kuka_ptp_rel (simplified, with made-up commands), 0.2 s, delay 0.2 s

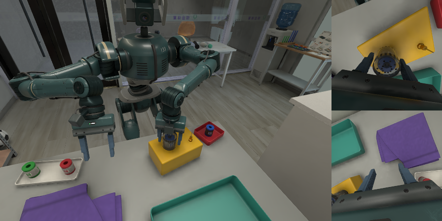R joints 80 72 -67 115 -109 89 57, 478 -364 208, 42 -13 -90, -30 -95 0, 64. L joints 99 -7 -103 65 -76 82 28, 473 -100 130, 0 1 -100, 67 75 1, 70. Torso joints 362. Base. Camera 838 -356 615, -68 43 -60, 51 86 4

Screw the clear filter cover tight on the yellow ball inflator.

L: PTP_REL {A1 0.77, A2 -0.25, A3 -1.24, A4 -0.17, A5 1.42, A6 -0.80, A7 23.46}
